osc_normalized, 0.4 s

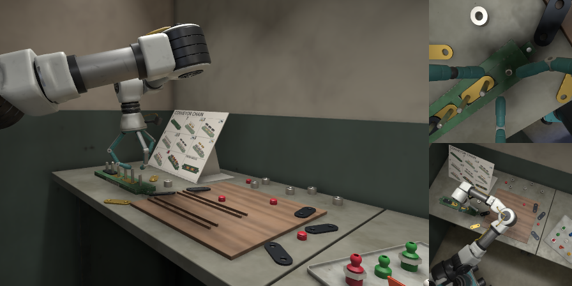R 450 -414 52, 4 -12 -99, -87 49 -9, 47, tips 0 -30 167, 26 15 167, -26 15 167. Base. Camera -528 -595 285, 99 -7 -13, -6 -100 2

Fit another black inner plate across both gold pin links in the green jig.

[-0.340, -0.307, -0.129, -0.048, 0.065, 0.197, 0.46, 0.000, 0.000, 0.000, 0.000, 0.000, 0.007, 0.000, 0.000, 0.000, 0.000, 0.000, 0.000]
